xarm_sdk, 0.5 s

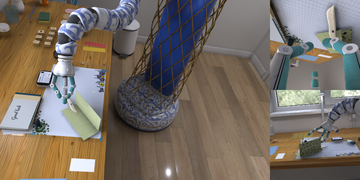R 883 47 816, 40 40 -82, -53 83 15, 68, tips 0 -12 145, 23 13 147, -77 44 144. Camera 1243 620 1583, -60 -37 -71, -67 72 19
arm.set_servo_cartesian([882.5, 47.0, 816.3, 169.8, 33.5, -153.1])
arm.set_gripper_position(409)
arm.move_thumb(0.0, -12.0, 144.6)
arm.move_index(22.7, 13.1, 147.1)
arm.move_middle(-76.6, 44.1, 143.8)

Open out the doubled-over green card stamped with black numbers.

arm.set_servo_cartesian([882.2, 46.7, 816.2, 169.7, 33.6, -153.1])
arm.set_gripper_position(263)
arm.move_thumb(0.0, -22.5, 146.8)
arm.move_index(19.9, 11.7, 146.8)
arm.move_middle(-36.3, 21.0, 153.2)
